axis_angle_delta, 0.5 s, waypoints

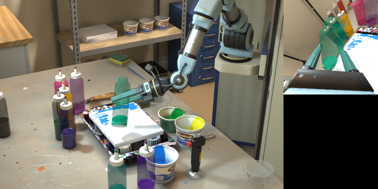R 718 -487 956, 32 -88 -34, -75 -2 -66, 57. Camera 2146 74 1786, -84 -27 -46, -31 95 0

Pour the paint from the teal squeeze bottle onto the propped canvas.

position: 0.7 -0.1 -0.7; rotation: 0.33 -0.87 -0.37 6.5; gripper: 4.7
